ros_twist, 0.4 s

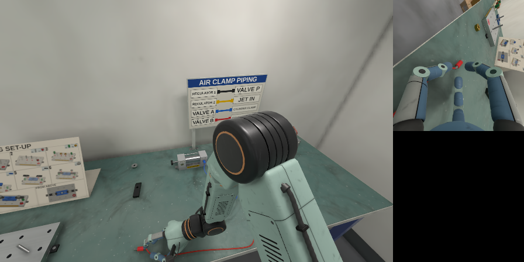R 303 294 895, 8 84 -54, 89 19 42, 29, tips 0 -23 147, 20 11 147, -19 11 146. Base. Head -13 33. Camera 60 189 1528, 81 -19 -55, -23 -97 0

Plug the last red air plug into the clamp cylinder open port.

twist: {linear: {x: 0.035, y: 0.080, z: -0.016}, angular: {x: 0.00, y: 0.00, z: -0.18}}
gripper: {position: 0.017}
thumb: {thumb_x: 0.000, thumb_y: 0.007, thumb_z: -0.003}
index: {index_x: -0.007, index_y: -0.004, index_z: -0.003}
middle: {middle_x: 0.009, middle_y: -0.005, middle_z: -0.004}
cmd_vel: {linear: {x: 0.000, y: 0.000}, angular: {z: 0.000}}
head: {pan: 0.00, tilt: 0.00}
